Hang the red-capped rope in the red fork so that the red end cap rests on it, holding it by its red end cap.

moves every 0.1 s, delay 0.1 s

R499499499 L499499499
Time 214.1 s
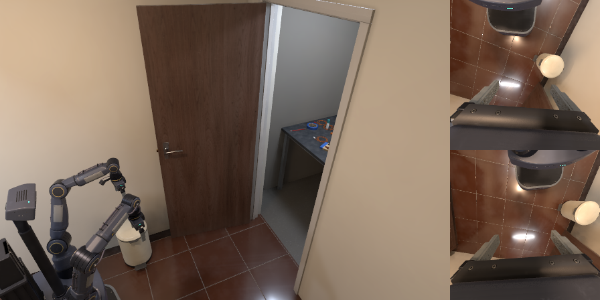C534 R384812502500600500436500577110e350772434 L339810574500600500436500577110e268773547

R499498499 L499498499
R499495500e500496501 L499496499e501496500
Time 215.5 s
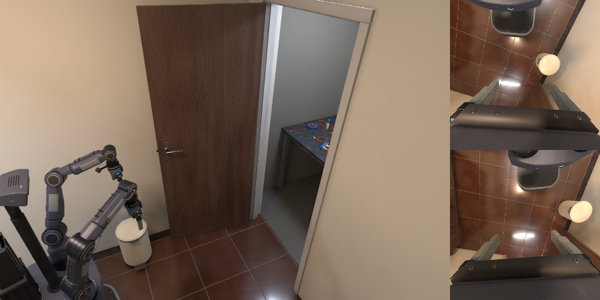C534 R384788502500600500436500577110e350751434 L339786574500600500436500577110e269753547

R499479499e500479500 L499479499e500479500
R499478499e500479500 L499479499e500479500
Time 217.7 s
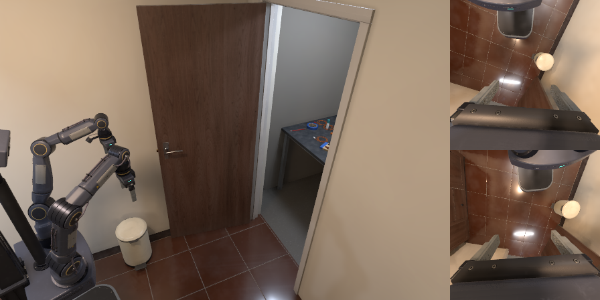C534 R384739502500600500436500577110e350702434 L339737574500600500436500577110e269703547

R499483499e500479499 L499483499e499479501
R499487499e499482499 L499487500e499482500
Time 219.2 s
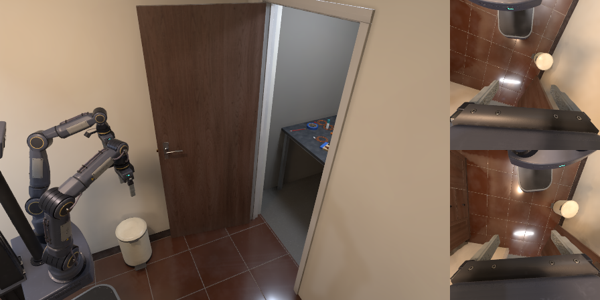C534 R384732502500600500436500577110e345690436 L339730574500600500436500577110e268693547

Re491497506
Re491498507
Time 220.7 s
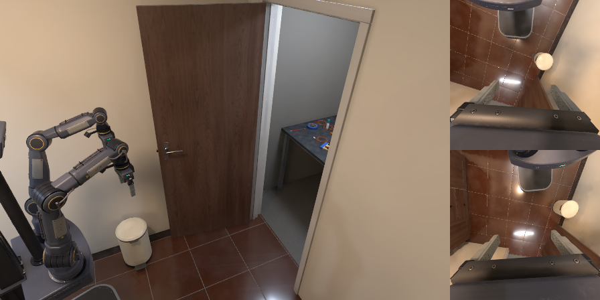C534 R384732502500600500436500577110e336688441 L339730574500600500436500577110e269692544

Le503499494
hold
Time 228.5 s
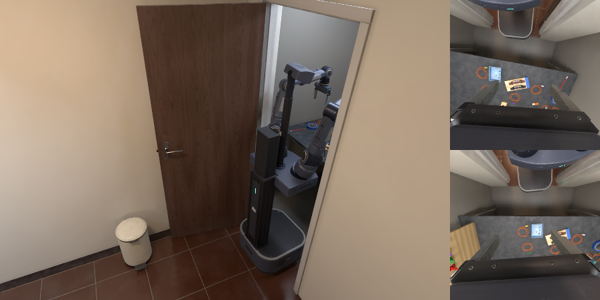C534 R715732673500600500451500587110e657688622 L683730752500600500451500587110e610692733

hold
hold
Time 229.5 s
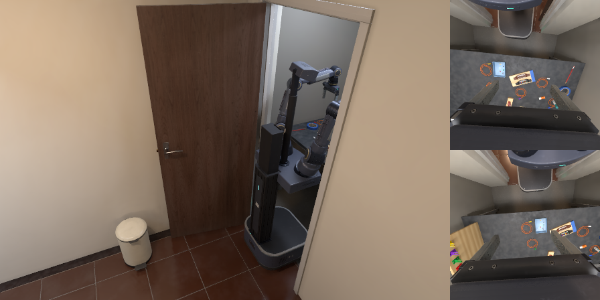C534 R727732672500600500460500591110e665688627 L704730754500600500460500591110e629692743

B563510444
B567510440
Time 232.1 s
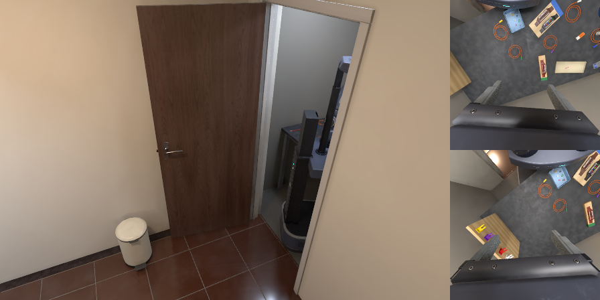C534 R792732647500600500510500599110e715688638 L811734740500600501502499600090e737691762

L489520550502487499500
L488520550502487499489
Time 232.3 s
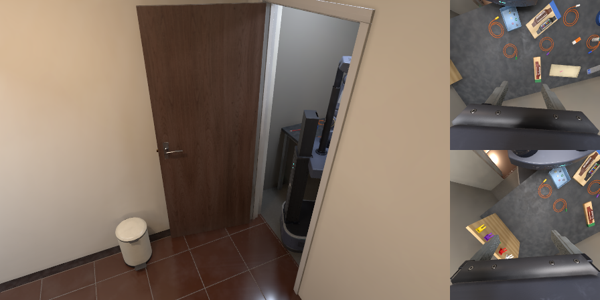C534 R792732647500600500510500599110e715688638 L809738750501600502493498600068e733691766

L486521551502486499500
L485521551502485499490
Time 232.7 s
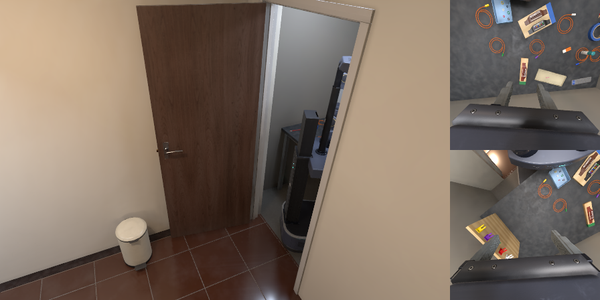C534 R792732647500600500510500599110e715688638 L804748771502600505473496596047e725691773

L483521548503484499500
L483521548502483499490
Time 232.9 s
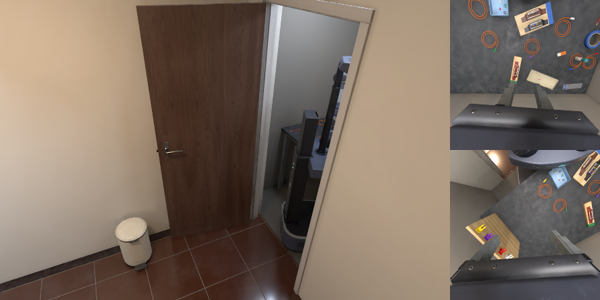C534 R792732647500600500510500599110e715688638 L800752782502600507462495592036e720692775

L482522547502482498500
L480523547503481498500
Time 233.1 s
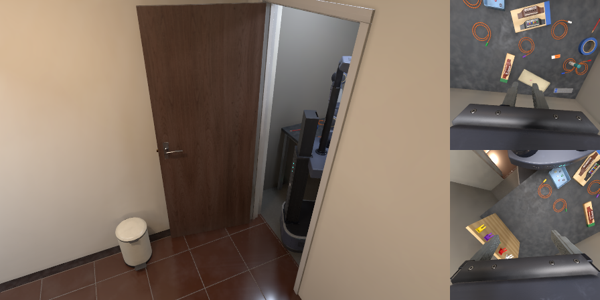C534 R792732647500600500510500599110e715688639 L797757792502600508450494587026e718692777

L479523547503481498500
L480522545503481498500
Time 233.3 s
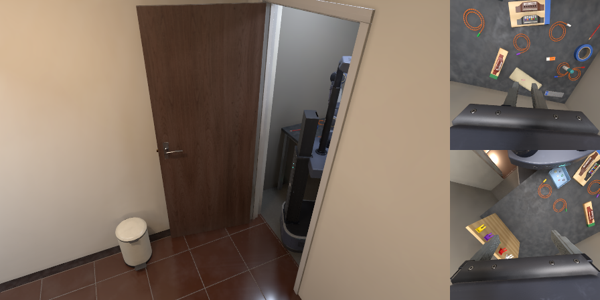C534 R792732647500600500510500599110e715688639 L793762802502599510439493579026e716692777

L479522544503481499500
L479522544503481499500
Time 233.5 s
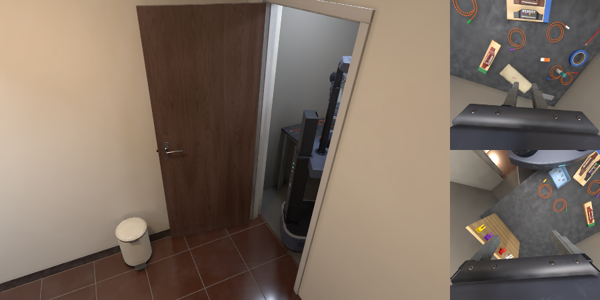C534 R792732647500600500510500599110e715688639 L789767812502599512428493569026e716692777

L479522542503481498500
L478523542503481498500
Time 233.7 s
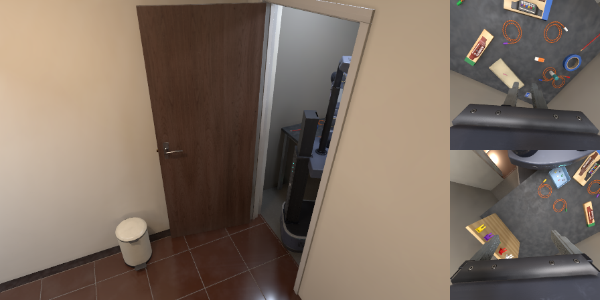C534 R792732647500600500510500599110e715688639 L785772821500599514419492558026e718692777

L478524541503481498500
L477525542503481498500
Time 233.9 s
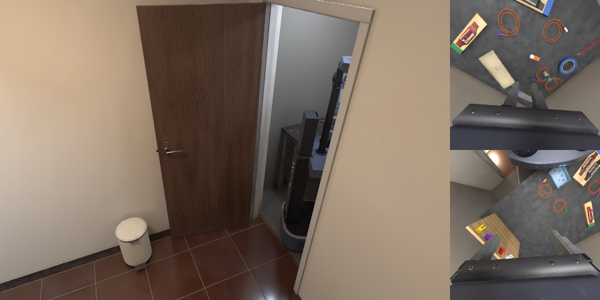C534 R792732647500600500510500599110e715688639 L780777830499599516412492546026e721692777

L477525541503481498500
L476526542503481498500
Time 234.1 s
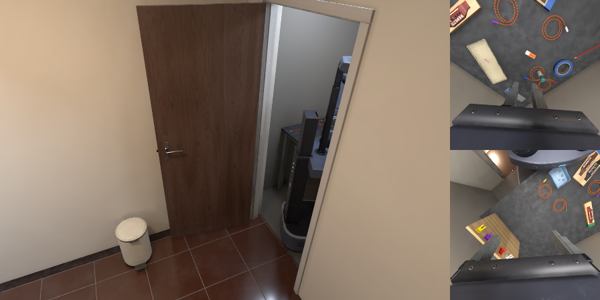C534 R792732647500600500510500599110e715688639 L775783839498598518406492533026e727693777

L475527542503482499500
L474528541502482499500
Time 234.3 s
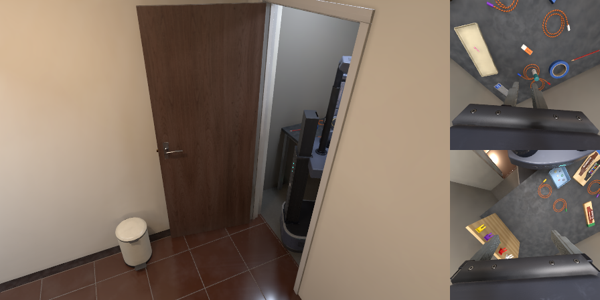C534 R792732647500600500510500599110e715688639 L771789848497598519402493519026e734695779

L475529540502483498500
L474530540503483498500
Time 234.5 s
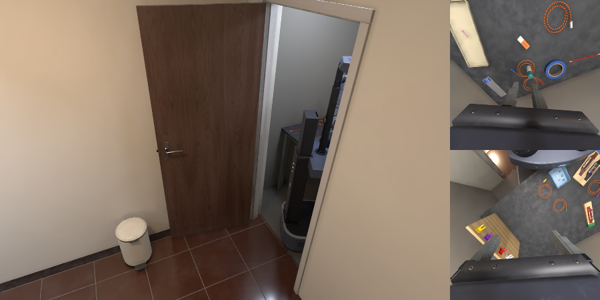C534 R792732647500600500510500599110e715688639 L765795857494598520400493506026e741699782

L475531539503484498500
L476532537503485499500
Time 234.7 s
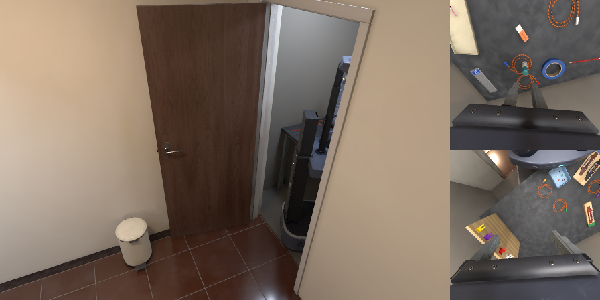C534 R792732647500600500510500599110e715688638 L760801866493598521400494493026e747704788

L476533535502486499500
L476534535502486498500
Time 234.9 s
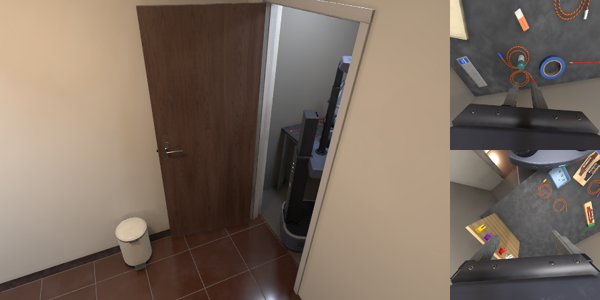C534 R792732647500600500510500599110e715688638 L755808874491597521402495482026e750711795

L476535533502486498500
L477537531503487499500
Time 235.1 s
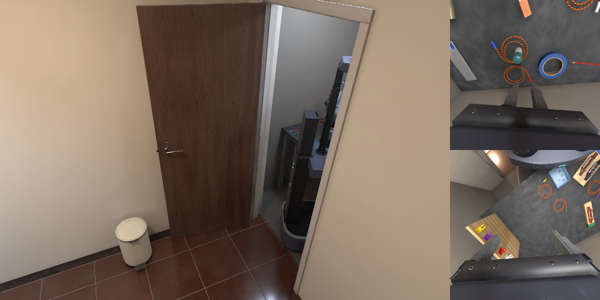C534 R792732647500600500510500599110e715688639 L750816881490597521404496472026e752718802

L479538528502488499500
L481537525502489499500
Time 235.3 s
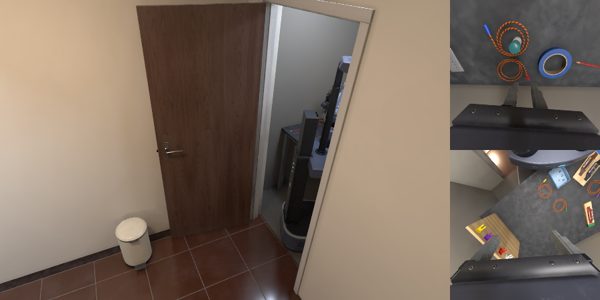C534 R792732647500600500510500599110e715688638 L745824888488597522407497462026e753727808

L484534521502491499500
L488529516502494499500
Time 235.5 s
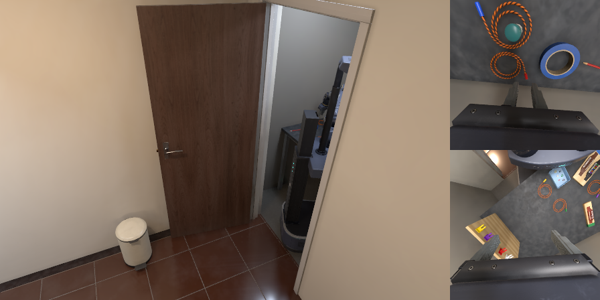C534 R792732647500600500510500599110e715688638 L741832894487597522411498454026e752735814

L491522511501497499500
L493517507
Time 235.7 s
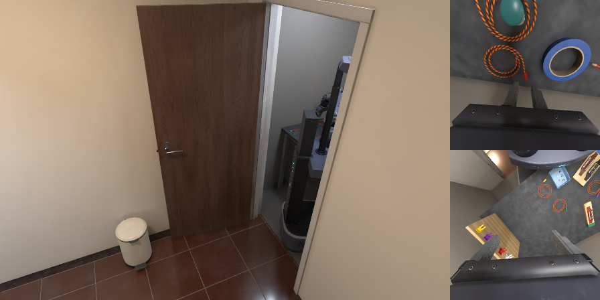C534 R792732647500600500510500599110e715688638 L738839898486597522413499450026e751741818

L496510504
L498505501
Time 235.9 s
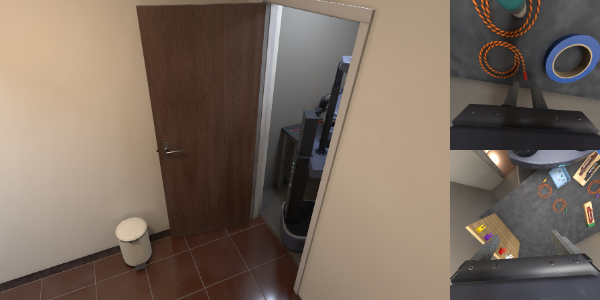C534 R792732647500600500510500599110e715688638 L736843900487597522414500449026e750745820

hold
hold
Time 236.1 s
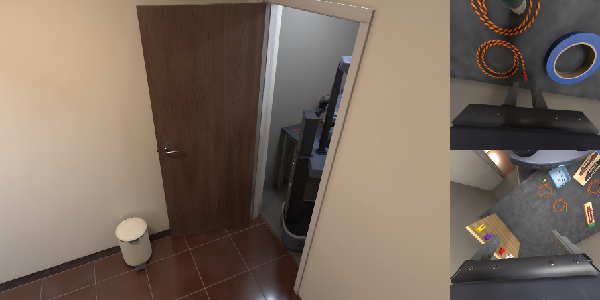C534 R792732647500600500510500599110e715688638 L736845900487597522414500449026e750747821

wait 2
L499498499
L498497498
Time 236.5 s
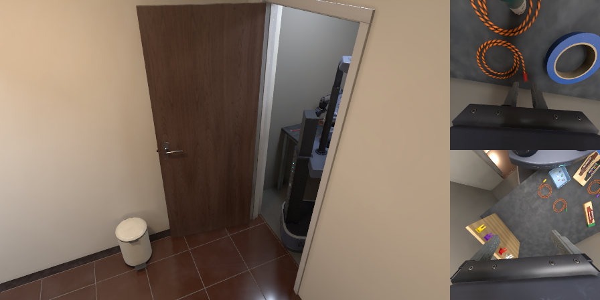C534 R792732647500600500510500599110e715688638 L736845900487597522414500449026e750747821

hold
L499499499
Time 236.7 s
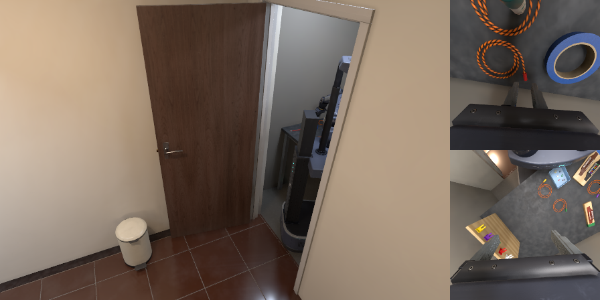C534 R792732647500600500510500599110e715688638 L736844900487597522414500449026e750746821

hold
hold
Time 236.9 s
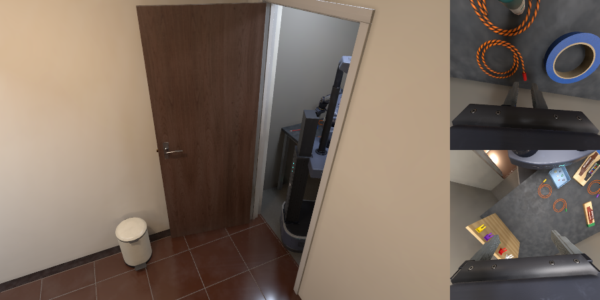C534 R792732647500600500510500599110e715688638 L736844900487597522414500449026e750746820

L498501501500497500500
L497504502500493500500
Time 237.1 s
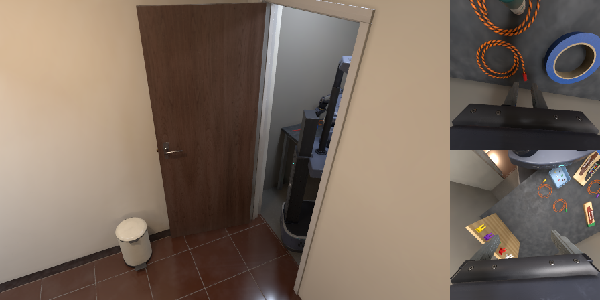C534 R792732647500600500510500599110e715688638 L736844900487597522414500449026e750746821

L497508503500490500500
L496511503500489500500
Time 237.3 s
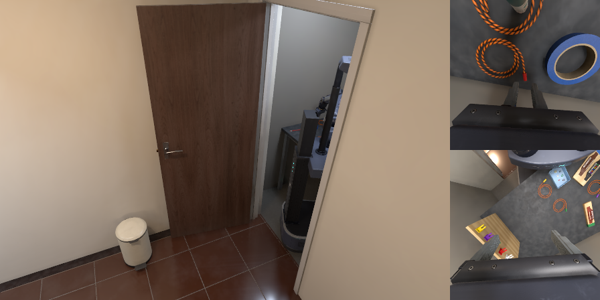C534 R792732647500600500510500599110e715688638 L736845901486597521416500445026e750748821

L497512502501489500500
L497512502501490500500
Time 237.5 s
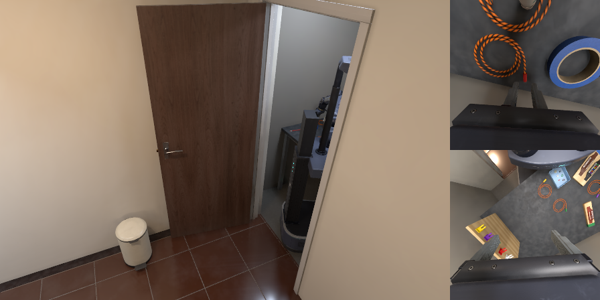C534 R792732647500600500510500599110e715688638 L735848901484597520421499439026e750752822

L498513501500493499500
L498513500500496499500
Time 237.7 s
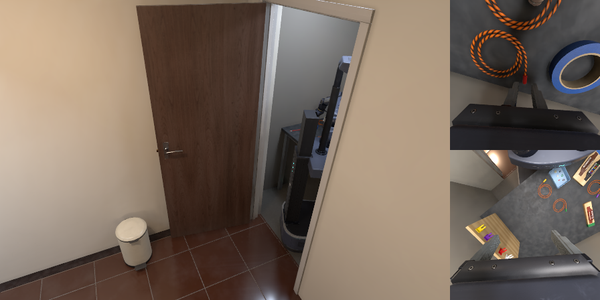C534 R792732647500600500510500599110e715688638 L735851902482596519426500433026e751755823

L499511500
L499507500
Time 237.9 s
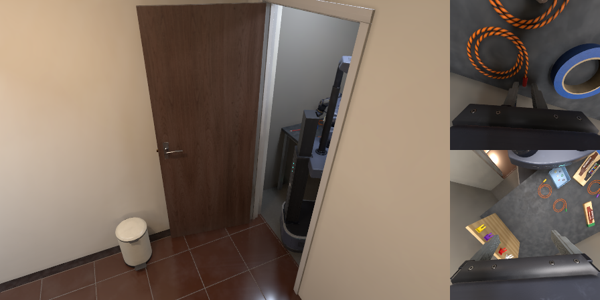C534 R792732647500600500510500599110e715688638 L734854902482597518428500430026e750758823

L499504499
hold
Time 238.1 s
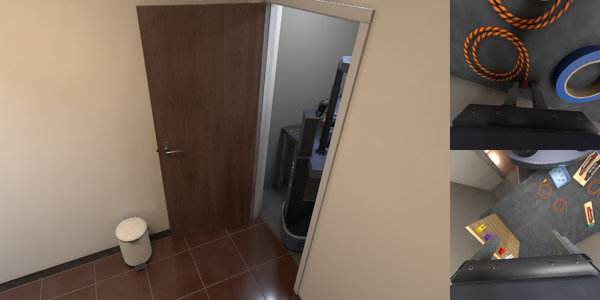C534 R792732647500600500510500599110e715688638 L734856902482597518428500430026e750759824

hold
L499498499500500500474
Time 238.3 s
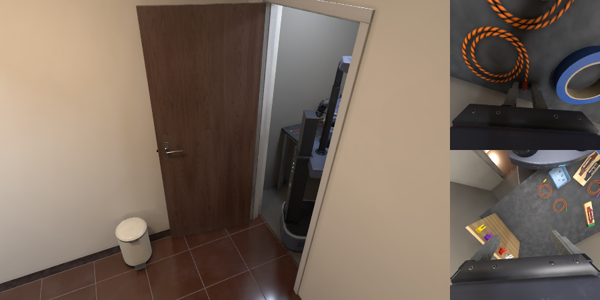C534 R792732647500600500510500599110e715688638 L735856902482597519428500430026e750760824

hold
hold
L499499500
